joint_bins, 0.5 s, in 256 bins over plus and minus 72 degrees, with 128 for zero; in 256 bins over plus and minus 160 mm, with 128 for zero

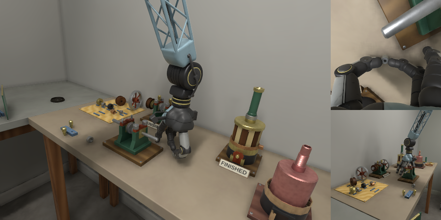R joints 28 43 0 109 0 28 -73, 613 -298 879, 0 0 -100, 70 71 0, 12, tips 0 -21 158, 30 100 174, 0 15 160, -30 99 174. Torso joints 567. Base. Camera 68 -464 1253, 87 35 -36, 40 -91 9

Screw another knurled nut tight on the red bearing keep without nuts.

130 115 130 129 126 140 124 0 128 128 128 128 127 129 128 128 128 128 127 129 128 128 128 128
